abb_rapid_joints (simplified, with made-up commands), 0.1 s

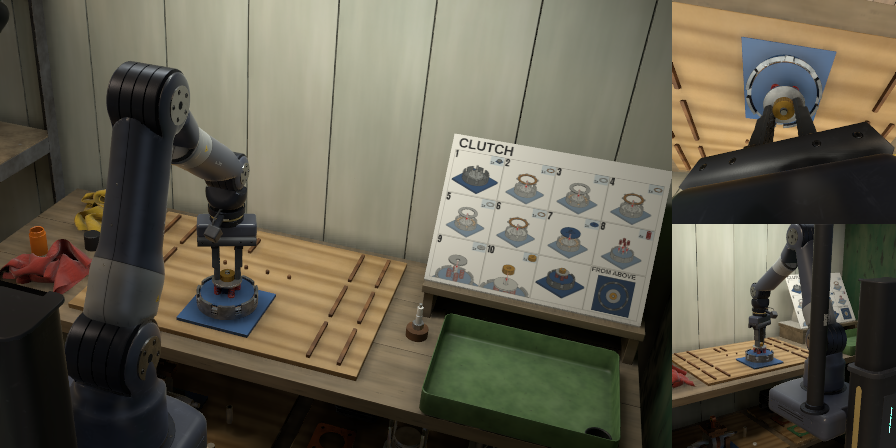R joints 0 27 98 0 54 156, 459 -1 98, 1 0 -100, -41 91 -1, 29. Torso joints 448. Base. Camera -720 -532 938, 84 23 -49, 29 -95 6
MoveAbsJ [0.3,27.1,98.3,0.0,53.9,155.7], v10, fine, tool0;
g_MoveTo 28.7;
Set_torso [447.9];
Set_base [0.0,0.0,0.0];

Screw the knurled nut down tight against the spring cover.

MoveAbsJ [0.2,27.0,98.2,-0.3,54.3,166.7], v20, fine, tool0;
g_MoveTo 43.7;
Set_base [-0.1,0.0,0.0];
